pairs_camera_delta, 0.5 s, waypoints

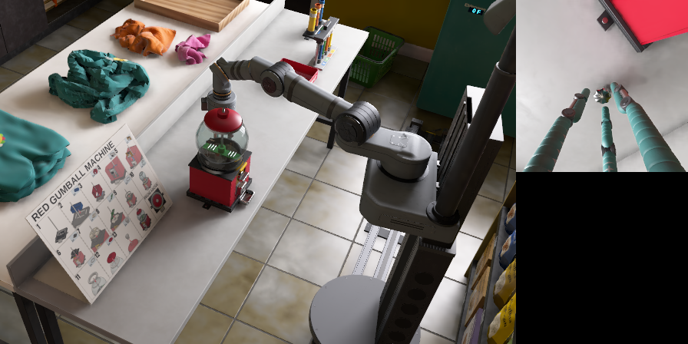R -138 -118 2058, -7 74 67, -41 59 -69, 50. Base. Camera 1362, 8 -73 -68

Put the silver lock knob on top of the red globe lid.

position x=-2 y=+13 z=+12 rotation rx=+0.3 ry=-0.3 rz=+0.2 | base forward=+0 left=-1 turn_left=+0.0
